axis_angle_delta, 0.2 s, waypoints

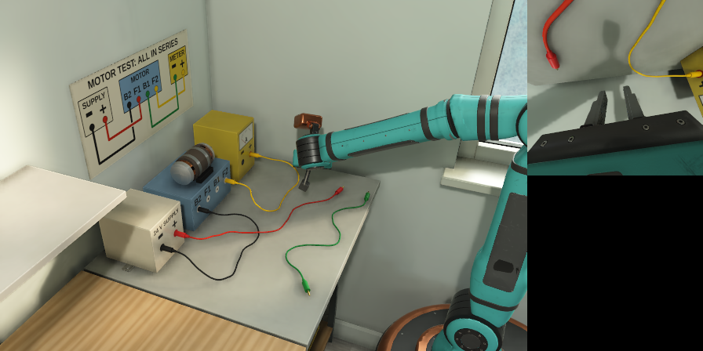R 584 -245 84, 19 -76 -62, 97 24 1, 30. Camera 270 1042 854, 29 -80 -52, -94 -34 0

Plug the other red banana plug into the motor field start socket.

position: -3.1 0.9 -0.6; rotation: 0.03 0.04 -1.00 11.7
